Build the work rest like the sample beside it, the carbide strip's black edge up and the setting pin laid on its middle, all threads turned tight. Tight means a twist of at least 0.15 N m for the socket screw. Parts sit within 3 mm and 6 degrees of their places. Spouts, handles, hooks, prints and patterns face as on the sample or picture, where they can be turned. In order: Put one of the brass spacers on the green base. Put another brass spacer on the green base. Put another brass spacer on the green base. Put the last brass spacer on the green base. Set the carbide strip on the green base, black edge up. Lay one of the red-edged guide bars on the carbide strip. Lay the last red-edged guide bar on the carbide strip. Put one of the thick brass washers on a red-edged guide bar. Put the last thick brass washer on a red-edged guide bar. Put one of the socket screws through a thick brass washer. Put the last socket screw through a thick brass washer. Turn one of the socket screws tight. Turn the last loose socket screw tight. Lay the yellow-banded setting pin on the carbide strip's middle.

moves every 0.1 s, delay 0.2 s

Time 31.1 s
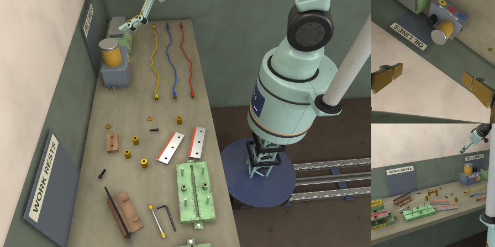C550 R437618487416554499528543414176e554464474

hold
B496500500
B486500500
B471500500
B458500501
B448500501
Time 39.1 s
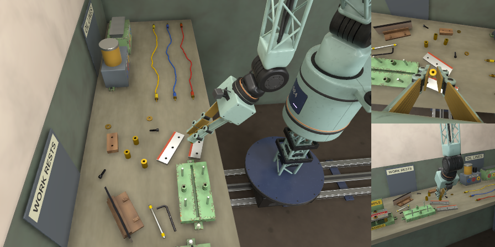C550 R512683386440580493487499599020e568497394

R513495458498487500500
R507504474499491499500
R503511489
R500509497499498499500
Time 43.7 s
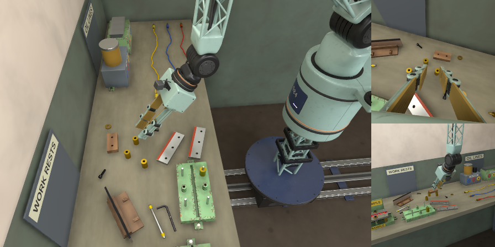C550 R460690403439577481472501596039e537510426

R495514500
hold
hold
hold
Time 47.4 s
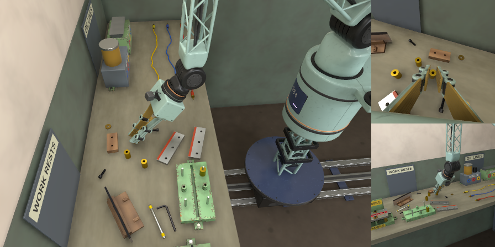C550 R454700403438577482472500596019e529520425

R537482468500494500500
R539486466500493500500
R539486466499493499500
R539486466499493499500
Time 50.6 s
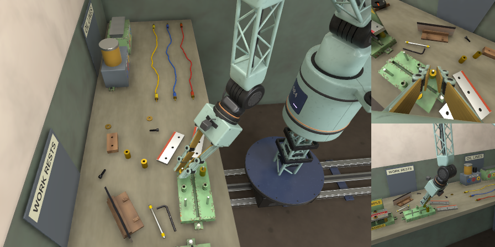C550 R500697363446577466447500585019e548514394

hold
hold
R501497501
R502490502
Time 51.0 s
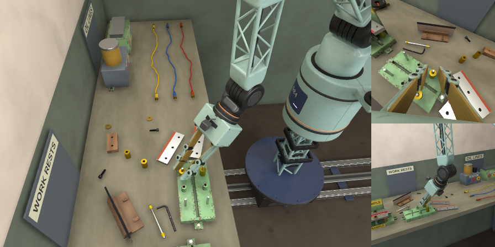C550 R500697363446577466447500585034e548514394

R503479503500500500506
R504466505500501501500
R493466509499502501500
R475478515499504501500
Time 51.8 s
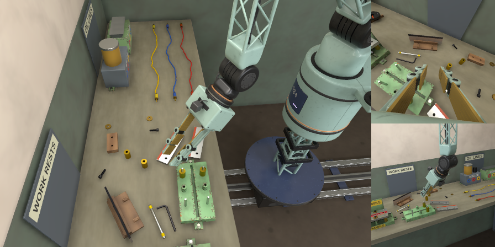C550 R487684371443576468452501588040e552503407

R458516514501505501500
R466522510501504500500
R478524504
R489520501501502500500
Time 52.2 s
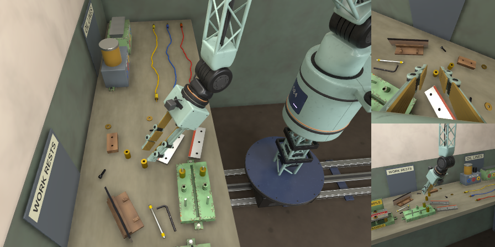C550 R471689377442576472457500590040e545508411

R497512499501501500500
R499506499
R500502500
hold
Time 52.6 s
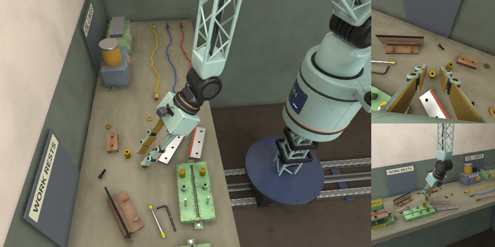C550 R467696378442577474459500591040e538515410

hold
hold
R499508499
R497515498
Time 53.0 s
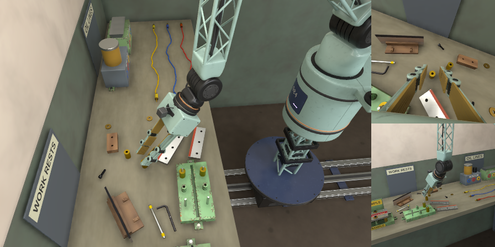C550 R467696378442577474459500591040e538515410

R496519498
R497515499
R499508500
hold
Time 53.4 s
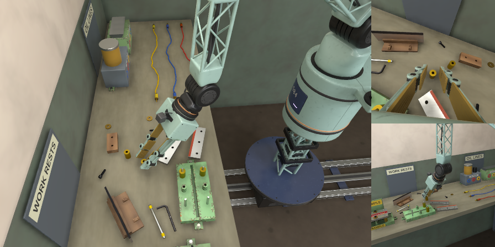C550 R466703377442577474459500591040e534521408

R500499500
R500500500500500500475
hold
hold
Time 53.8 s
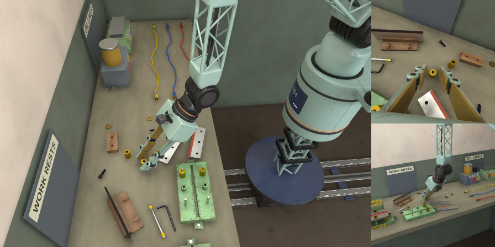C550 R466703377442577474459500591040e534522407

hold
hold
hold
hold
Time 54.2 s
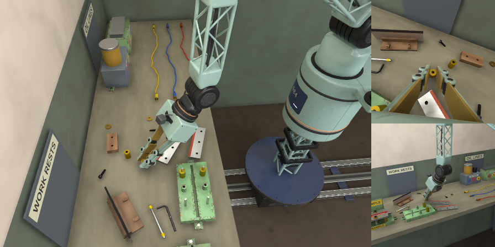C550 R466703377442577474459500591020e534522407

R499500500500500500494
hold
hold
hold
hold
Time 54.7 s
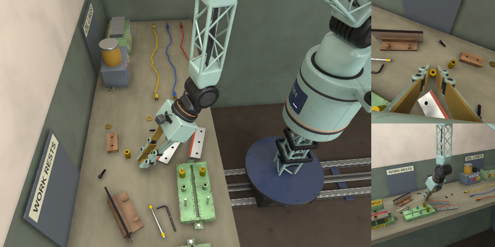C550 R465703377442577474459500591019e533522408

hold
R502492498
R505484495
R516477484500497500500
R526477472500495500500
R533478464500494500500
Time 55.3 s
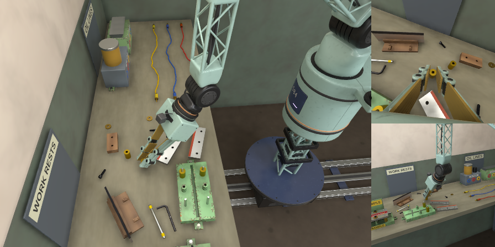C550 R467699375442577474459500591019e538517407

R536480461500493500500
R536481461500492500500
R537481461499492500500
R536480461499492499500
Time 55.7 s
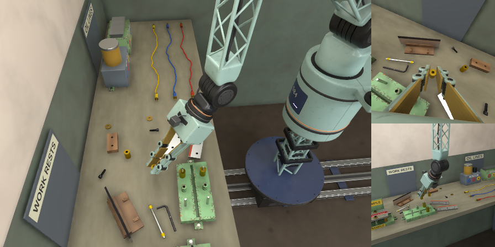C550 R479691362443577470452499588019e548511400

R536481461499491499500
R534484463499492500500
R531489467499493500500
R519500478499495499500
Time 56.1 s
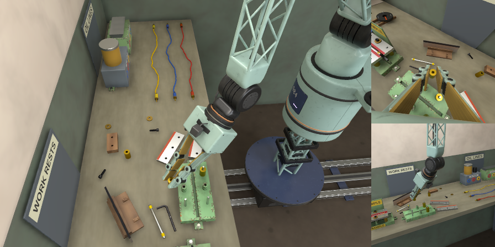C550 R496682344447577463442499581019e564502391

R508509490500497498500
R501510498
R500504500
hold
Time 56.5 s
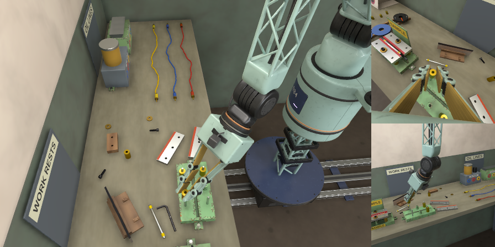C550 R503682336449577461438499578019e567502387

hold
R500502500
R501504501499500500500
R500506501
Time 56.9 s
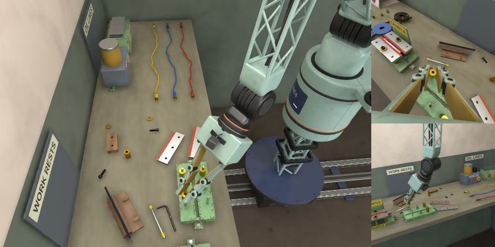C550 R503683336450577460437500578019e565503387

R500508501
R500513500
R500519500
R500522500
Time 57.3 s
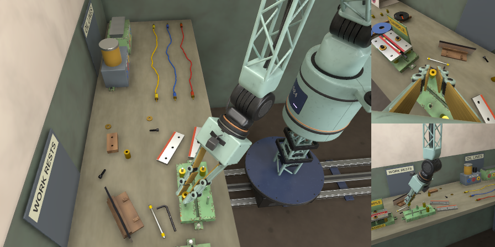C550 R503685336450577459437501578019e564505386

R500522501
R500517500
R500511500
R500504500
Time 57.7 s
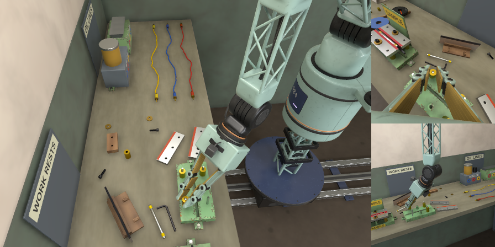C550 R503695336450577459437500578019e558514381

R500501500
hold
hold
R500500500500500500514
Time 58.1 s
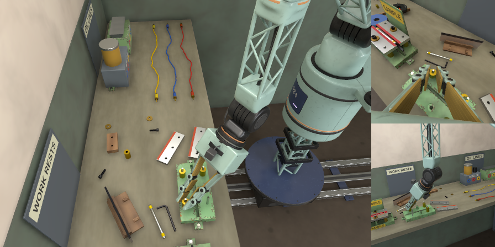C550 R503697336450577459437500578019e557515381

hold
hold
hold
R501496501
R502489502
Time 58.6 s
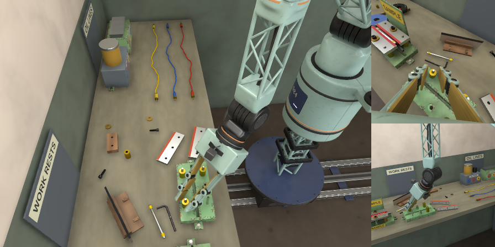C550 R503697336450577459437500578034e557515381

R502476506500500500506
R501462511500501501500
R491463521499503501500
R474478531499506500500
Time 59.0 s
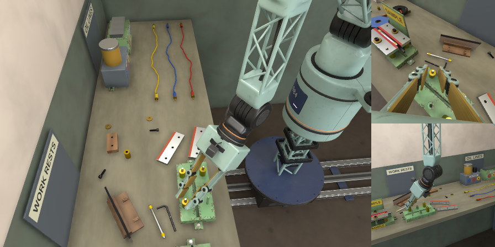C550 R504690338450576459437500578038e562507386

R459495539500508500500
R454503541500508500500
R454505541500509501500
R453507542501509501500
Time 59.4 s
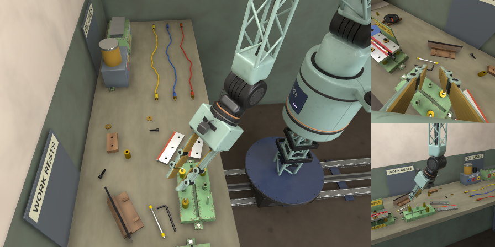C550 R492682351446576463444501583040e557503399

R454507541501509501500
R455507542501509501500
R454507541500509501500
R454507540500509502500
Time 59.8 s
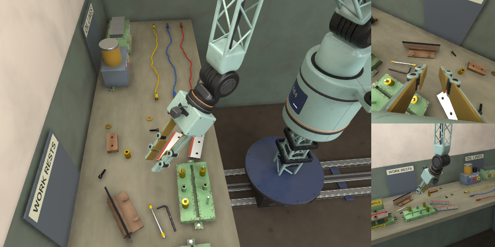C550 R473685369443576470454501589040e546506410

R458512536501508502500
R465519527501506501500
R476522516501504500500
R488521506
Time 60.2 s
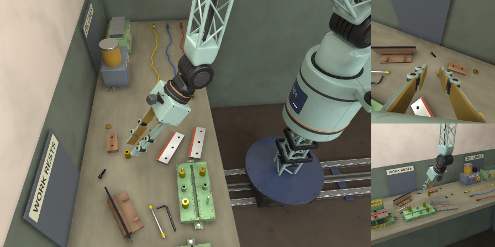C550 R457688384440576475463501593040e539511417

R496514499
R500507499
hold
R500500500
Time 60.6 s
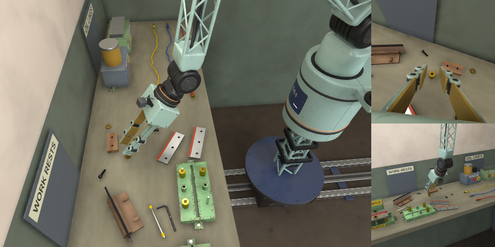C550 R450696388439576477466501594040e532518419

hold
R499504499
R498512499
R496517498
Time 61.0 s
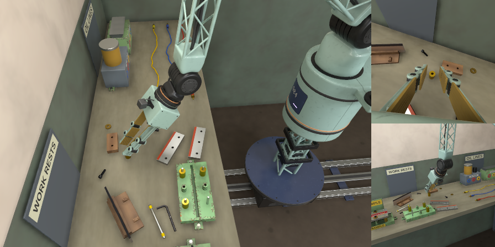C550 R450696388439576478466500594040e532518418

R496517499
R498511499
hold
R500502500
